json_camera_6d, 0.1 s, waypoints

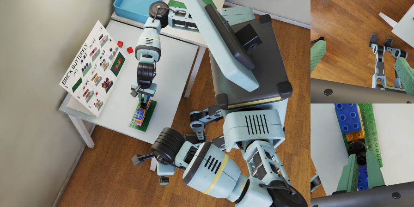R -63 -21 1274, -10 58 81, -95 -31 11, 14. L 24 201 849, -5 45 89, -3 -90 44, 110. Base. Camera 2023, 5 -45 -89
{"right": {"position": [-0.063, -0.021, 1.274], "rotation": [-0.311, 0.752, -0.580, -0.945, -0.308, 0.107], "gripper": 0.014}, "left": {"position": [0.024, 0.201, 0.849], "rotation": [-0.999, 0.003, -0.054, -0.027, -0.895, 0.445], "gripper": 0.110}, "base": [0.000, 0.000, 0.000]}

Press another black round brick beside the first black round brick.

{"right": {"position": [-0.063, -0.020, 1.274], "rotation": [-0.310, 0.752, -0.582, -0.945, -0.311, 0.101], "gripper": 0.000}, "left": {"position": [0.025, 0.201, 0.849], "rotation": [-0.998, 0.000, -0.058, -0.026, -0.895, 0.445], "gripper": 0.110}, "base": [0.000, 0.000, 0.000]}
